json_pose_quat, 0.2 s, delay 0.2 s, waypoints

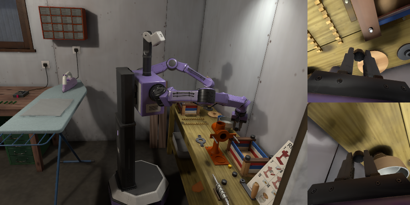R 577 -397 88, 15 16 -98, -75 66 0, 25. L 576 -24 90, 1 0 -100, 74 68 0, 25. Base. Camera -418 -1344 760, 34 86 -38, 94 -35 4
{"right": {"position": [0.577, -0.397, 0.088], "rotation": [0.102, -0.409, 0.906, 0.045], "gripper": 0.025}, "left": {"position": [0.576, -0.024, 0.090], "rotation": [0.003, 0.402, 0.916, 0.000], "gripper": 0.025}, "base": [0.000, 0.000, 0.000]}

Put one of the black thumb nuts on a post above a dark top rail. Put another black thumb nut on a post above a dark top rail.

{"right": {"position": [0.572, -0.385, 0.139], "rotation": [0.096, -0.503, 0.857, 0.055], "gripper": 0.000}, "left": {"position": [0.568, 0.010, 0.147], "rotation": [0.000, 0.368, 0.930, 0.003], "gripper": 0.000}, "base": [0.000, 0.000, 0.001]}
